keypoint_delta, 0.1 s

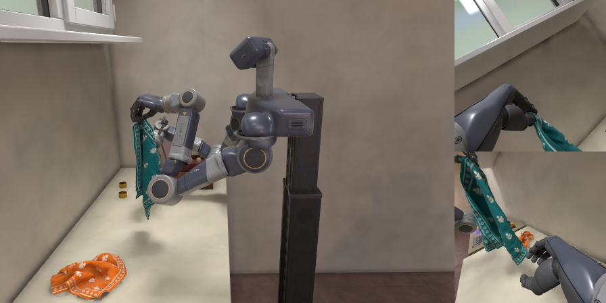R -315 495 1404, 41 64 -65, -80 -9 -59, 34, tips 15 23 124, 21 72 125, 4 71 125, -12 72 121, -27 74 109. L -314 249 1226, -61 74 28, 71 67 -22, 0, tips 15 -42 125, 22 -52 126, 6 -47 124, -12 -47 122, -28 -49 109. Base. Camera 1542, 0 29 96, 100 0 0

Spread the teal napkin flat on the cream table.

R500500500504500503496500497t500500500i500500500m500501501r500500500l500500500 L500500500t506459476i497526487m499511494r500500500l500500500 B500500500
